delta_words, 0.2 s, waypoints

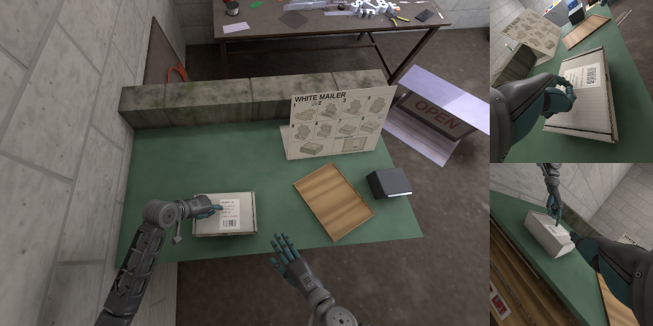R 139 769 -30, -14 96 25, -45 -29 84, 29, tips 55 104 75, 26 141 100, 5 153 102, -18 147 96. L -152 793 143, -5 100 -4, -84 -6 -53, 0, tips 33 -78 95, 31 -111 121, 5 -40 64, -10 -38 59. Base. Head -5 66. Camera 1741, 0 91 41, 100 0 0

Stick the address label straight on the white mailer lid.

R right 0 open 1t500500500i500503496m499500501r500500500 L left 2 down 3 away 8 tipleft 1t500499500i498502501m500500500r500500500 B500500500
